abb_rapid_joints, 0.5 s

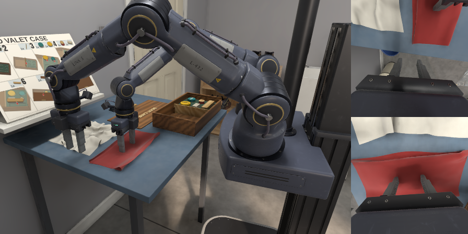R joints -27 75 11 62 -33 58 57, 513 124 13, 0 0 -100, -6 -100 0, 60. L joints 11 51 6 67 -28 62 -90, 595 295 83, 0 0 -100, -99 11 0, 40. Torso joints 539. Base. Camera 106 796 451, 28 -88 -39, -95 -31 1
T_ROB_R: MoveAbsJ [-27.4,75.5,11.1,62.3,-33.2,58.4,56.5], vmax, fine, tool0;
T_ROB_R: g_MoveTo 60.0;
T_ROB_L: MoveAbsJ [11.0,50.9,5.7,67.3,-27.8,62.0,-90.3], vmax, fine, tool0;
T_ROB_L: g_MoveTo 39.9;
Set_torso [538.9];
Set_base [0.0,0.0,0.0];

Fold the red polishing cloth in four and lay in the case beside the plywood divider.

T_ROB_R: MoveAbsJ [-27.5,75.5,11.0,62.9,-33.3,57.8,56.8], vmax, fine, tool0;
T_ROB_R: g_MoveTo 38.8;
T_ROB_L: MoveAbsJ [11.0,50.9,5.7,67.1,-27.8,62.1,-90.4], vmax, fine, tool0;
Set_base [0.1,0.2,0.0];
